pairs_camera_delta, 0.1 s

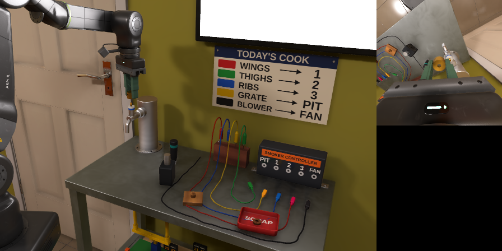R -188 -107 1123, -1 92 38, -64 -30 71, 29. Camera 596, 1 -92 -38

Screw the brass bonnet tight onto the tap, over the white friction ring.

position x=-9 y=-1 z=+34 rotation rx=+0.0 ry=-8.3 rz=-3.4 grip=-29
